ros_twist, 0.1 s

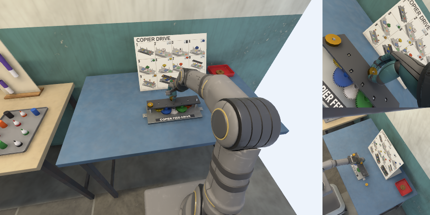R 545 2 74, -1 0 -100, 99 15 -1, 19, tips 13 23 104, 21 54 105, 6 56 105. Base. Head -9 47. Camera 19 146 573, 68 -11 -73, -16 -99 0

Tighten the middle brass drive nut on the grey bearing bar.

twist: {linear: {x: 0.000, y: 0.000, z: 0.000}, angular: {x: -0.02, y: 0.01, z: -1.64}}
gripper: {position: 0.004}
thumb: {thumb_x: 0.000, thumb_y: 0.000, thumb_z: 0.000}
index: {index_x: 0.000, index_y: 0.000, index_z: 0.000}
middle: {middle_x: 0.000, middle_y: 0.000, middle_z: 0.000}
cmd_vel: {linear: {x: 0.000, y: 0.000}, angular: {z: 0.00}}
head: {pan: 0.00, tilt: 0.00}
